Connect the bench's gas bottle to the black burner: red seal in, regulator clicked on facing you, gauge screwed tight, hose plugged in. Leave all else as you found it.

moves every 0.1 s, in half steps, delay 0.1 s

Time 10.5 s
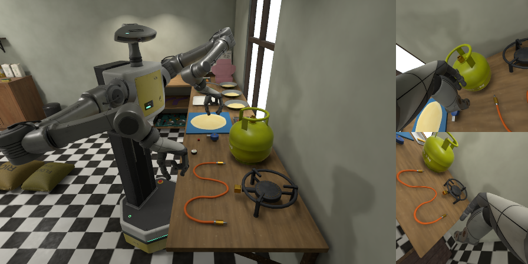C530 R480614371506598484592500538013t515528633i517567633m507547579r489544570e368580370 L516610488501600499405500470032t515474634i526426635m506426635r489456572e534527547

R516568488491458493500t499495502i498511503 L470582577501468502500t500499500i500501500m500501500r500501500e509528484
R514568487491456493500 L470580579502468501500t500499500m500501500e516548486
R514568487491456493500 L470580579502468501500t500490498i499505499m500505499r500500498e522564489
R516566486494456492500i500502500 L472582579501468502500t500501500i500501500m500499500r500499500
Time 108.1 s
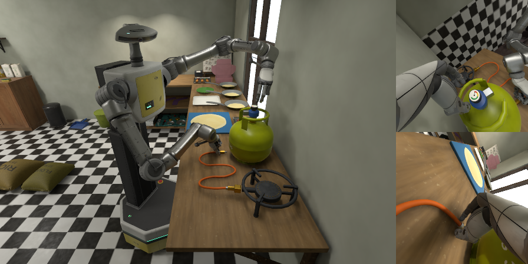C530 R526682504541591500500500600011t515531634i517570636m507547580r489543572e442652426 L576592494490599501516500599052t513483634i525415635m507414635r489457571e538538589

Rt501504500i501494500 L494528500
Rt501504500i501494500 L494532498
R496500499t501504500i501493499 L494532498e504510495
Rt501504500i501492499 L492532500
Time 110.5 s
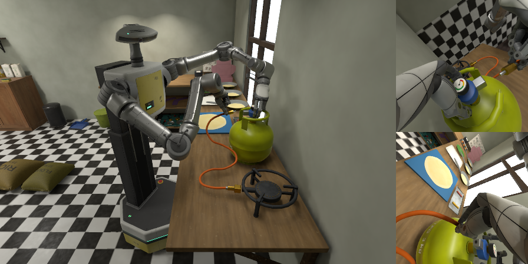C530 R537613501540592493516500599000t516538635i517561637m507548568r489546561e476618423 L574612495490599501515500599071t511493634i525406635m507406635r489457571e540546591

Rt507550470
R496498499t507550470
Rt507550470
Rt507550470
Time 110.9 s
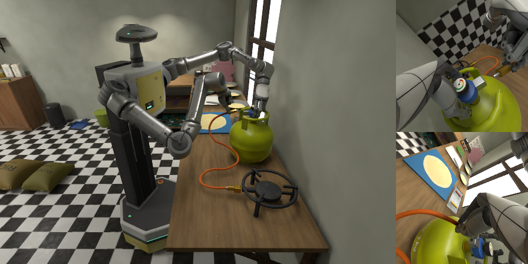C530 R539612500541591494515500599000t516538635i517561637m507548568r489546561e476618423 L574612495490599501515500599071t511493634i525406635m507406635r489457571e540546591

Rt507550470
R499500496t507550470 Lt501495500i500504500m500503500
R503506488t507550470 L496498499502498501500t500494500i500503500m500502500
R509512484t507550470 L496498499502494501500t501482499i500509500m500508499r500500498
R509514482t507550470 L496498499500494500500t500499500i500501500m500502500r499500500
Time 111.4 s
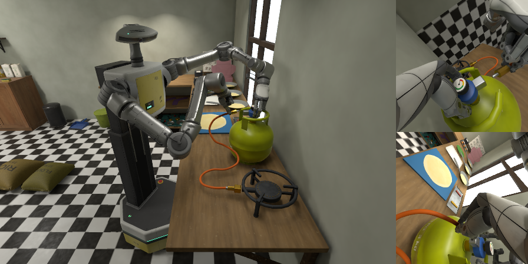C530 R540613499541591494515500599000t517539635i517561637m507548568r489546561e476618423 L574612495489599502514500599065t512489634i525409635m507408635r489457571e540546591

R511512484t507550470 Lr500500501
R511506489t507550470 L496496499501498498500t499506500r500500501
R512502493t507550470
R514498495t507550470i512447464 L498498499t500501500
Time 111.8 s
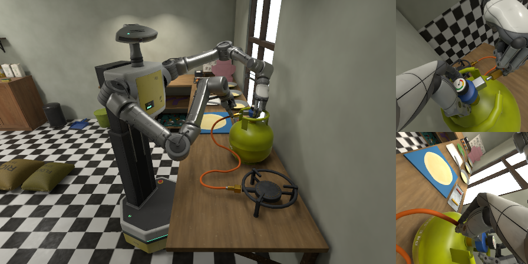C530 R543616496541591494515500599000t517539635i517561637m507548568r489546561e474619421 L574612495490599502511500599061t512488634i525410635m507410635r489457571e539545592

R509496498t507550470
Rt507549470
R505496497t507549470
Rt507549470
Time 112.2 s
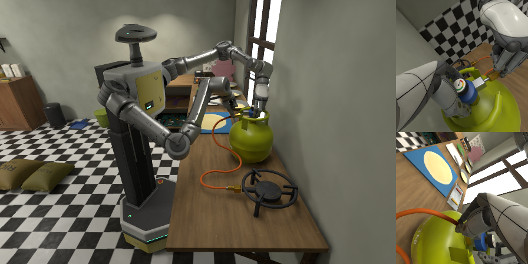C530 R544616496540591494515500599000t517539635i517561637m507548568r489546561e475618422 L573612495490599502511499599063t512489634i525410635m507410635r489457571e539545591

Rt507549470
Rt508549470
Rt508549470
Rt508549470 L500500500
Rt508549470
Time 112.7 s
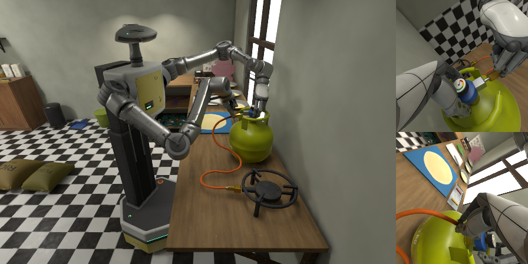C530 R544616496540591494515500599000t517539635i517561637m507548568r489546561e475618422 L574612495490599502511499599063t512489634i525410635m507410635r489457571e539545591

Rt508549470
Rt508549470
Rt508549470
Rt508549470
R499496498t508549470
R494498498t508549470e496508505
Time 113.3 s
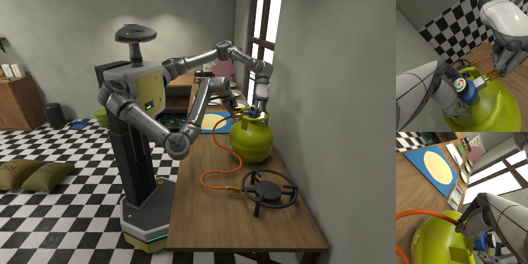C530 R544616496540591494515500599000t517539635i518561637m507548568r489546561e475618421 L574612495490599502511499599063t512489634i525410635m507410635r489457571e539545591

R490500499t508549470
R485500502t508549470
R485498500t508549470
Rt508549470
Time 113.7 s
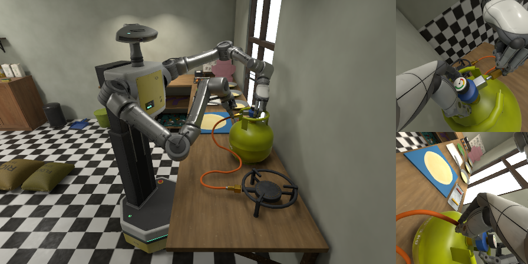C530 R543617496541591494515500599000t517539635i518561637m507548568r489546561e474620422 L574613495490599502511499599063t512489634i525410635m507410635r489457571e539545592

Rt508549470
Rt508549470i512447464
Rt508549470
Rt508549470
Rt508549470
R499498498t508549470
R503500497t508549470
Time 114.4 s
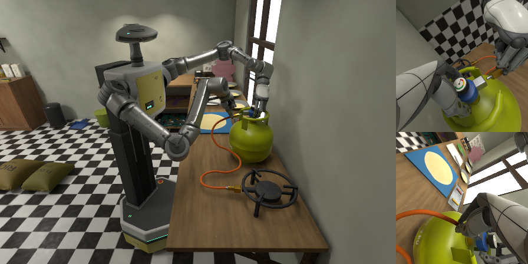C530 R542616496541591494515500599000t517539635i517561637m507548568r489546561e474620422 L574612495490599502511499599063t512489634i525410635m507410635r489457571e539545592

R505500495t508549470
R507498496t508549470 L499498498
R509496498t508549470
R508496500t508549470
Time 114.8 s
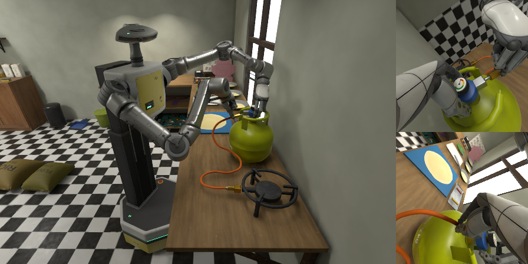C530 R544617495541591494515500599000t517539635i517561637m507548568r489546561e474620422 L574612495490599502511499599063t512489634i525410635m507410635r489457571e539545591

Rt508549470
R507496498t508549470
Rt508549470 L500500500
Rt508549470
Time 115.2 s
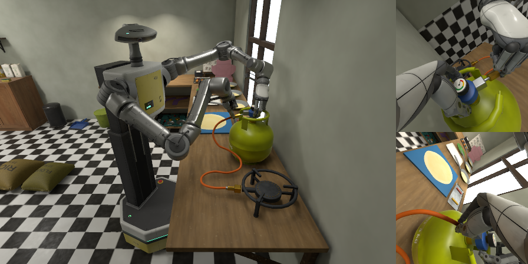C530 R544617495540591494515500599000t517539635i518561637m507548568r489546561e474619422 L574612495490599502511499599063t512489634i525410635m507410635r489457571e539545591

Rt508549470
Rt508549470
Rt508549470
R501498498t508549470
R495498496t508549470
R490500497t508550470
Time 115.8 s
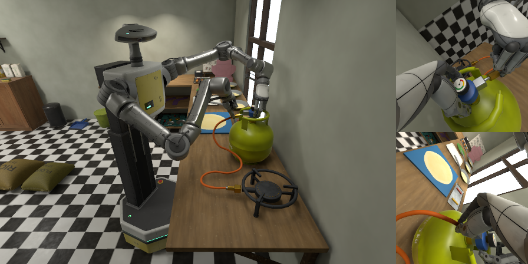C530 R544617495540591494515500599000t517539635i518561637m507548568r489546561e474619422 L574612495490599502511499599063t512489634i525410635m507410635r489457571e539545591

R485500500t508550470
Rt508549470
Rt508549470
Rt508549470
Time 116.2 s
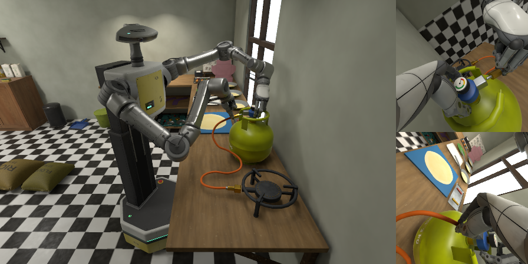C530 R543617495541591494515500599000t517539635i518561637m507548568r489546561e473620421 L574612495490599502511499599063t512489634i525410635m507410635r489457571e539545592

Rt508549470
Rt508549470
Rt508549470
Rt508549470
R498494501t508549470
R499490502t508549470
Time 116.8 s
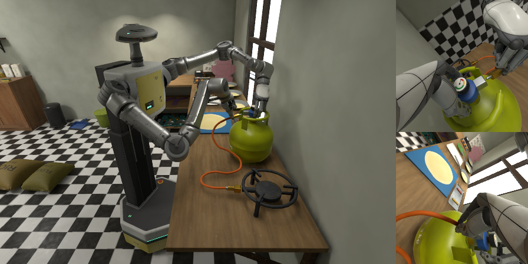C530 R543617495541591494515500599000t517539635i518561637m507548568r489546561e473620421 L574612495490599502511499599063t512489634i525410635m507410635r489457571e539545591

R503490503t508549470
R505490504t508549470 L498498499498500499500
R510492503t508549470
R510494501t508549470
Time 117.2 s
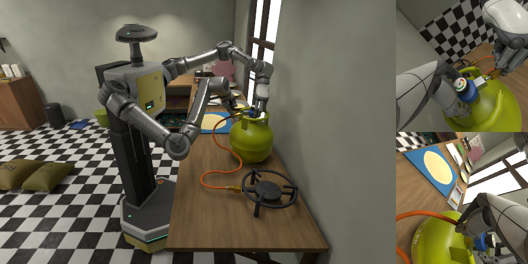C530 R544616496541591494515500599000t517539635i518561637m507548568r489546561e475618422 L574612495490599501511500599063t512489634i525410635m507410635r489457571e539545592

R504496499t508549470
Rt508549470
Rt507549470
Rt507549470
Rt507549470
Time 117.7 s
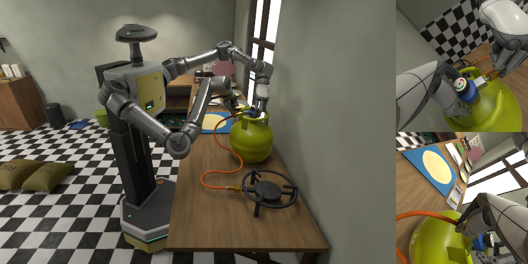C530 R545615496541591494515500599000t517539635i518561637m507548568r489546561e475618423 L574612495490599501511500599063t512489634i525410635m507410635r489457571e539545592

Rt507549470 Lt500498500i500502500m500502500
R499492502500498500500t507549470 Lt501495500i500505500m500505500
R499488504t507549470 Lt501495500i500505500
R498486506500496500500t507549470 Lt501495500i500505500m500505500
R500484506t507549470 Lt501496500i501500500m500505500
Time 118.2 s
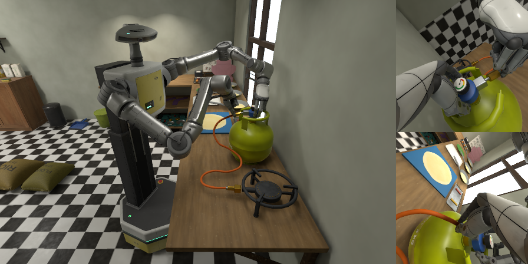C530 R545614497540591494514500599000t517539635i518561637m507548568r489546561e476617423 L574612495490599501511500599053t513484634i525414635m507415635r489457571e539546592

R500484506500496500500t508549470i512447464 Lt501496500i500499500m500505500
R503486505t508549470 Lt500501500m500505500
R508490500501498498500t508550470 L496498499m500505500
R512492495t508550470 L494498498t501490499i500505500m500504499r500500499
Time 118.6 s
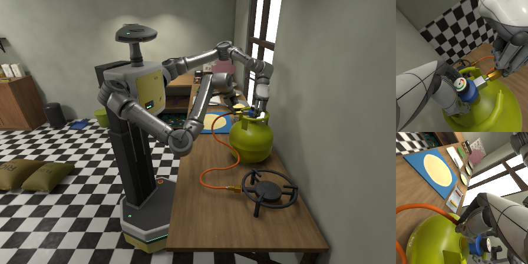C530 R545612498540592495512500599000t516539635i517561637m507548568r489546561e478615424 L574612495490599501511500599051t513483634i525413635m507419635r489457571e539546592

R515496492t508550470 L490500499t502470494i499515499m500513496r500500497
R515496492t508550470 L485500500t505454485i498523496m499521492r500500497e502496492
R517496490t508550470 L481500501501500502500t506451481i498524494m499523490r500500497
R522498489t508550470 L477502500t506450480i498526493m500525490r500500497
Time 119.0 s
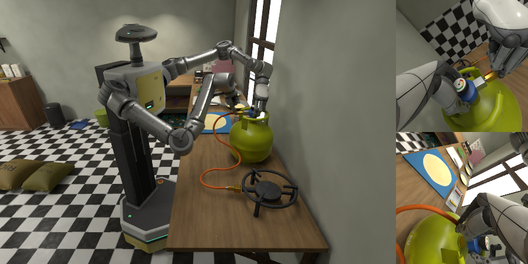C530 R547612497539592496511500599000t517539635i518561637m507548568r489546561e478614424 L574612495491600501511500599046t513481634i525416636m506421635r489457568e539545592

R524498488t508549470 L475502499t506450480r500500497
R522498487t508549470 L473502499t506450480r500500497
Rt508549470 L471504498t506450480r500499497
Rt507547472i511448466 Lt506450479r500499497
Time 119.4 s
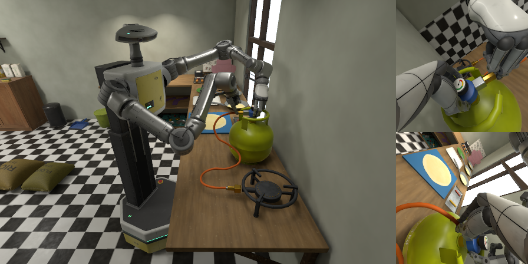C530 R549611497539592496511500599000t517539635i518562637m507548568r489546561e479613424 L574612495491600501511500599046t513481634i525416635m505421635r489457565e539544592

Rt506543477i510452472 L473504499501502504500t506450479r500499497
Rt505539481i508456477m500500501 Lt506450480r500499498
Rt504534485i507460481m500500502r500500501 Lt506450480
R520500489t504529488i506466485r500499502 L475502499t504461487i499520496m501519493r500499499
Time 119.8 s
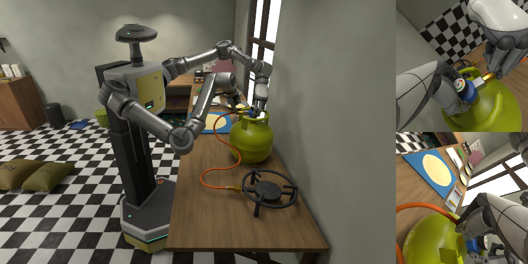C530 R549611497539592496511500599000t517539635i518561637m507548568r489546561e479613424 L574612495491600501511500599046t513481634i525416635m505421635r489455561e539544592

R510500492t503525491i505472489m500499503r500499503 L484500500t501486497i500507499m500507498r500500501
R502500494t502520493i503478492m500499503 L492500500t500501500i500499500m500500501r500501501
R493500496t502515496i503485495m500499503r500499503 L496498499m500499500
R487500496t502513496i500487495m500500503r500499503 L498498499
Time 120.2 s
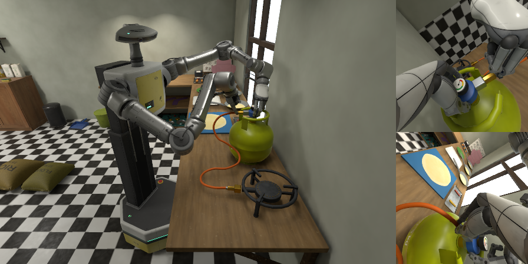C530 R548611498540592496512500599000t516537636i524559637m507547572r489545564e479613424 L574612495490599501512500599050t513483634i525414635m505419636r489455562e539545592

Rt502513496m500500503r500499503 Lt500499500i500499500m500499500
Rt502514496i499487496 Lt500502500i500498500m500497500
R489500495t502516495i501486495 Lt499507500i500494500m501493500r500500502
Rt502517495i501485495 Lt499508500i500490500m501490500r500501506
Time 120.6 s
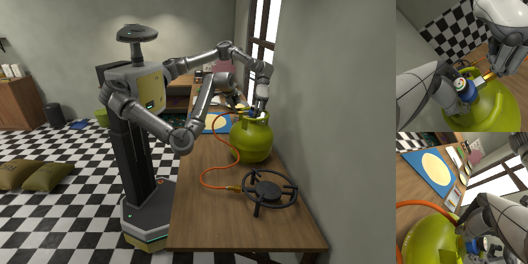C530 R548611498541591496511500599000t516536636i518558636m507547575r489544567e478614424 L574612495489599501512500599054t513484634i525412635m505416636r489456562e539545592

Rt502518495i502483494 Lt499508500i501489500m501490500r500501506
Rt503519494i503483493 Lr500501506
Rt502521493i503482493 L494496498i500499500
Rt502521493i503480492r500500499 L492494498i500502500m501499500
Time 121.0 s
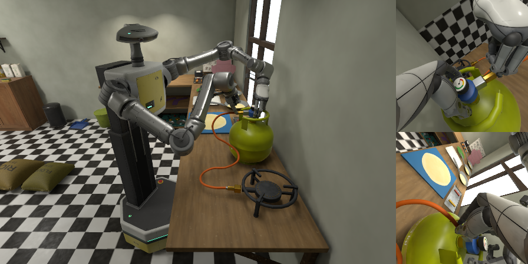C530 R548611498541591496511500599000t516537635i518559636m507547575r489544567e478614423 L574612495489599501512500599074t511493634i526400635m506405636r489457570e539545592

Rt503522493i504478492m500500499 L492494498r500500501
Rt502522492i503476490 Li500502500
Rt503522492i502475490 Li500503500
Rt503524491i505476490 Li500503500
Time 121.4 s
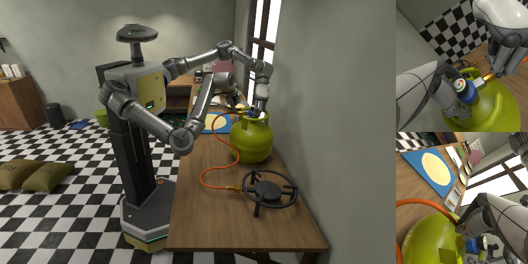C530 R548611498541591496511500599000t516538635i518558636m507547574r489544566e478614423 L574612495489599501512500599073t511493634i525403635m507405636r489457571e539545592

Rt503525491i505475489m500500499
Rt503526490i505474489r500501499
Rt503524491i505476490
R492500498t500508496i501494497m500500502r500500502 L496496499
R494498498t497486499i498522501m500500505r500499505 L499490498
R494496498t496475499i499529500m500500506r500499505 L499480498
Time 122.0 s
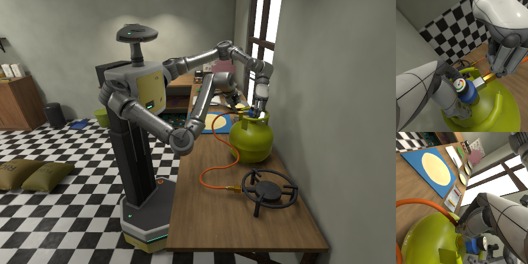C530 R548611498541591496511500599000t516538635i518558636m507547574r489545566e478614424 L574612495489599501512500599072t511493634i525405635m507405636r489457571e539545592

R496496499t496474499i499530498m500500502 L501466498
Rt498486499i500515498m500500502 L504448501e496480493
Ri500504499 L504432509
L502420521
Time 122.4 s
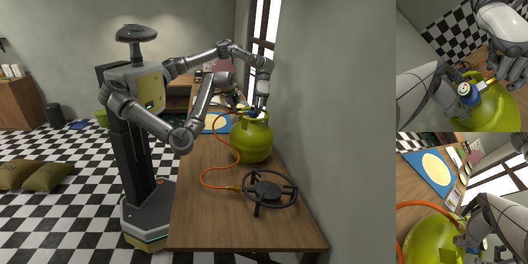C530 R548611498540591495511500599039t513513634i516589635m507547579r490544571e479613424 L574605495489599501512500599072t511493634i525405635m507405636r489457571e538542591

R496496499 L499418535
R492488500 L495428542e483476524
R490482499 L494444544e483478522
R490482499 L494460536
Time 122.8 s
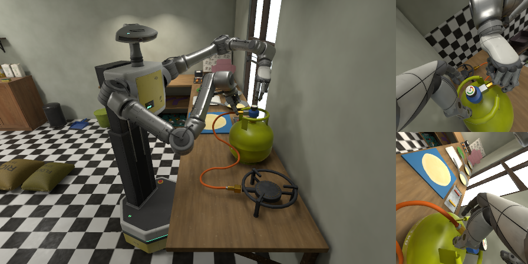C530 R547610498540591495511500599039t512512634i516589635m507547580r490544571e479613424 L575589502490599501512500599072t511493634i525405635m507405636r489457571e535536597

R488480499 L496474522
R481472495 L496488507
R473466493 L496496501
R471464494e504490499 L496498499
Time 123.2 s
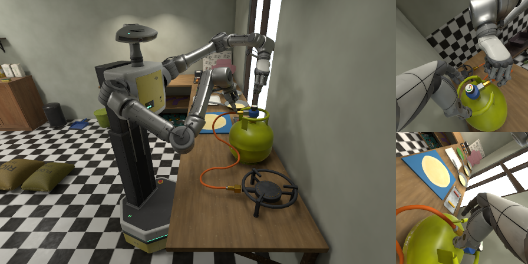C530 R545605498541591495511500599039t512512634i516589635m507547580r490544571e480611423 L575583507489599501512500599072t511493634i525405635m507405636r489457571e532534600

R468466495
R465468492
R462472487
R461474485
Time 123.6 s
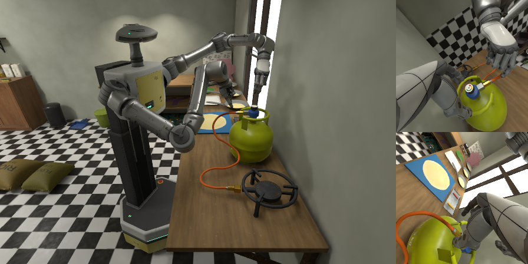C530 R538598496541591495511500599039t512512634i516589635m507547580r490544571e480608421 L575583508489599501512500599072t511493634i525405635m507405636r489457571e532534600

R463476485
R470480490
R477486492
R481488493
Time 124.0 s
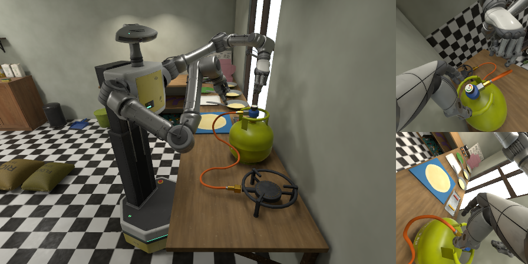C530 R531593494541591496511500599039t512512634i516589635m507547580r490544571e479607418 L574583507489599501512500599072t511493634i525405635m507405636r489457571e532534600

R483490493
R488494497
hold
hold
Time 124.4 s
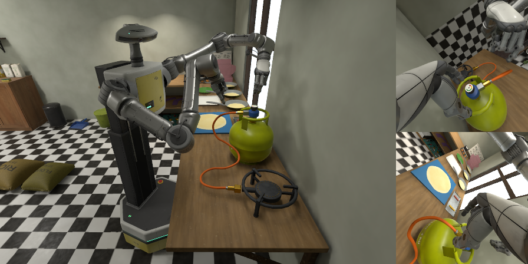C530 R529592493541591495511500599039t512512634i516589635m507547580r490544571e479606417 L575583507489599501512500599072t511493634i525405635m507405636r489457571e532534600

hold
hold
hold
L498498499
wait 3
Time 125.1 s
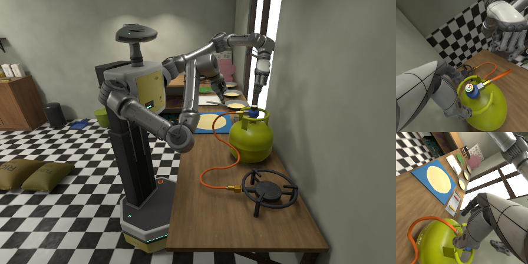C530 R529592493540591495511500599039t512512634i516589635m507547580r490544571e479606417 L575583508489599501512500599072t511493634i525405635m507405636r489457571e533534600

hold
hold
hold
hold
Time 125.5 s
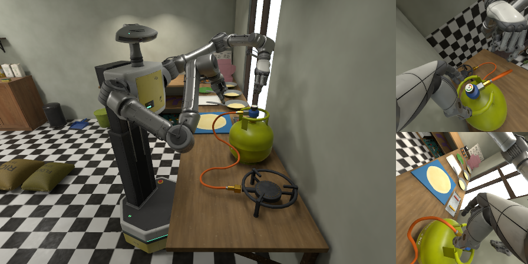C530 R529592493540591495511500599039t512512634i516589635m507547580r490544571e479606417 L575583508489599501512500599072t511493634i525405635m507405636r489457571e533534600

hold
hold
hold
hold
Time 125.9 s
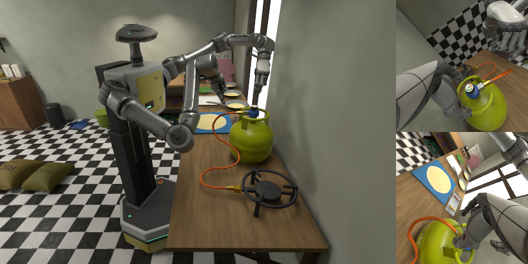C530 R529592493540591495511500599039t512512634i516589635m507547580r490544571e479606417 L575583508489599501512500599072t511493634i525405635m507405636r489457571e533534600

done
